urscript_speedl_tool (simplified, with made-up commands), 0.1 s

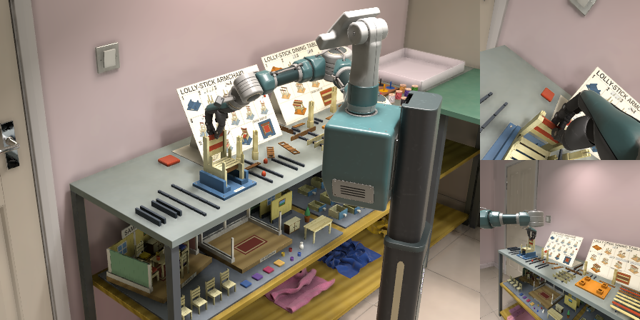R -75 868 2000, -9 99 7, -72 -11 68, 0, tips 15 39 124, 23 54 126, 6 54 125, -10 43 56, -22 42 51. Base. Camera 1037, 0 43 90, 100 -1 0

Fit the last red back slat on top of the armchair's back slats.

speedl(in_tool([0.000, 0.000, 0.000, 0.00, 0.00, 0.00]), a=5)
rq_move(245)
set_thumb([-0.002, -0.019, 0.003])
set_index([0.003, 0.010, 0.000])
set_middle([0.000, 0.011, 0.001])
set_ring([0.000, 0.000, 0.000])
set_little([0.000, 0.000, 0.000])
set_base([0.000, 0.000, 0.00])
